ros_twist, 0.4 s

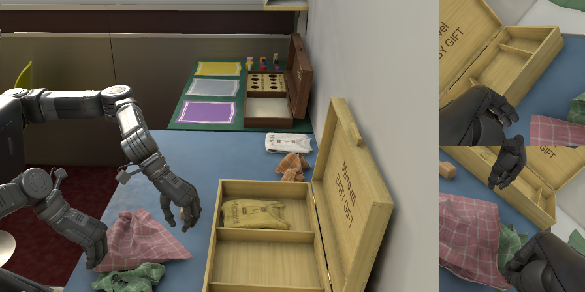R 438 -231 874, 0 0 -100, 100 0 0, 0, tips 13 46 124, 22 49 125, 3 48 126, -13 47 122, -27 49 110. L 615 -109 882, 0 0 -100, -94 33 0, 20, tips 15 -29 124, 21 -64 126, 4 -64 125, -12 -65 122, -28 -67 109. Base. Camera 800 -956 1561, -8 88 -47, 100 9 -1

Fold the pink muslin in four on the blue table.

right_twist: {linear: {x: 0.000, y: 0.000, z: 0.000}, angular: {x: 0.00, y: 0.00, z: 0.00}}
right_gripper: {position: 0.000}
right_thumb: {thumb_x: 0.000, thumb_y: 0.000, thumb_z: 0.000}
right_index: {index_x: 0.000, index_y: 0.000, index_z: 0.000}
right_middle: {middle_x: 0.000, middle_y: 0.000, middle_z: 0.000}
right_ring: {ring_x: 0.000, ring_y: 0.000, ring_z: 0.000}
right_little: {little_x: 0.000, little_y: 0.000, little_z: 0.000}
left_twist: {linear: {x: 0.012, y: -0.021, z: -0.009}, angular: {x: -0.02, y: -0.08, z: 0.49}}
left_gripper: {position: 0.015}
left_thumb: {thumb_x: 0.000, thumb_y: -0.003, thumb_z: 0.001}
left_index: {index_x: 0.000, index_y: -0.001, index_z: 0.001}
left_middle: {middle_x: -0.002, middle_y: 0.001, middle_z: -0.001}
left_ring: {ring_x: 0.000, ring_y: 0.000, ring_z: 0.000}
left_little: {little_x: 0.000, little_y: 0.000, little_z: 0.000}
cmd_vel: {linear: {x: 0.000, y: 0.000}, angular: {z: 0.000}}
